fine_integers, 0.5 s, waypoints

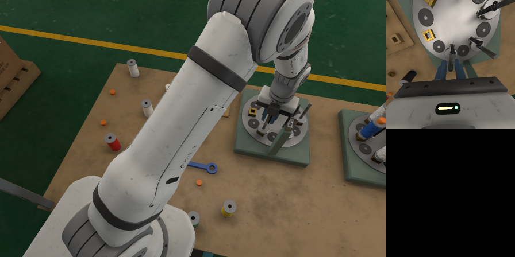R 564 -231 941, 0 0 -100, -12 -99 0, 20. Base. Camera 71 -148 1605, 47 19 -86, 36 -93 -1
56358,-23082,94138,31354,-1915,27,1978,0,0,0

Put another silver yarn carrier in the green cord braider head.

56404,-23083,96382,31355,-1910,37,2324,-3,0,0
